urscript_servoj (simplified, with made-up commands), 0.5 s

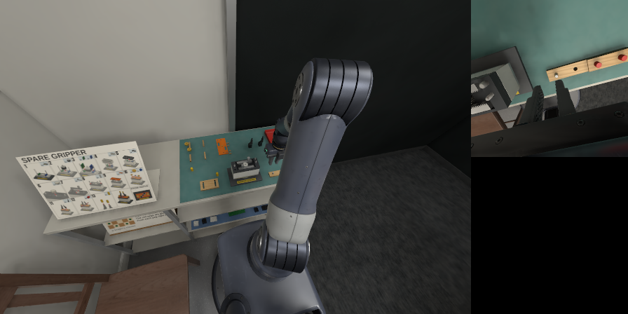R joints 24 33 102 1 45 -24, 418 -142 111, 1 1 -100, -1 -100 -1, 22. Torso joints 514. Base. Head -13 52. Camera 14 150 733, 60 -15 -79, -23 -97 1
servoj([0.4103, 0.5728, 1.7871, 0.0253, 0.7796, -0.4176])
rq_move(205)
set_torso([0.514])
set_base([0.000, 0.000, 0.0000])
set_head([-0.2296, 0.9060])

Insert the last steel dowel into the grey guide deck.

servoj([0.4369, 0.6868, 1.8052, 0.0111, 0.6518, -0.4354])
set_base([0.000, 0.000, -0.0003])
